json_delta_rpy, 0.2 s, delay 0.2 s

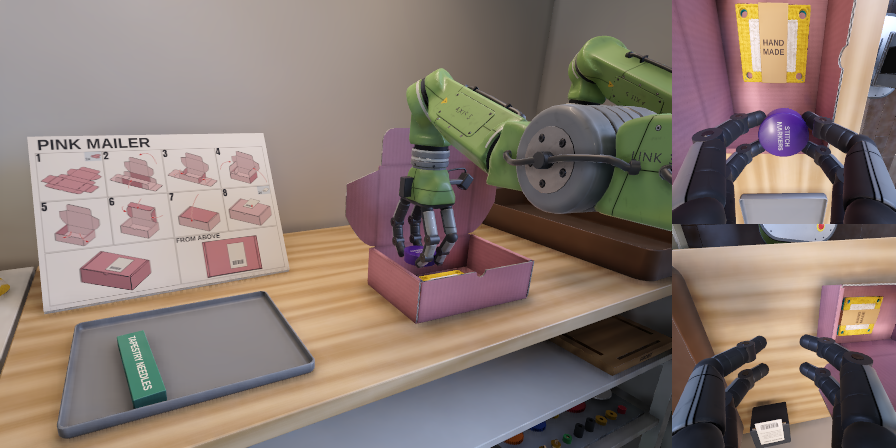R 542 -157 168, 6 13 -99, -7 99 13, 36, tips 18 -27 147, 18 26 146, -18 26 147, -18 -27 146. L 507 159 94, 0 1 -100, -100 -6 0, 39, tips 19 27 146, 18 -28 146, -18 -27 146, -18 27 146. Base. Camera -78 540 353, 89 -34 -29, -35 -94 3

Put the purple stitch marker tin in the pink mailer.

{"right": {"position": {"x": -0.3, "y": 0.3, "z": 0.3}}, "left": {"position": {"x": 0.7, "y": 0.6, "z": -23.4}, "rotation": {"roll": -0.2, "pitch": 0.2, "yaw": 0.2}, "grip": 0.19}}
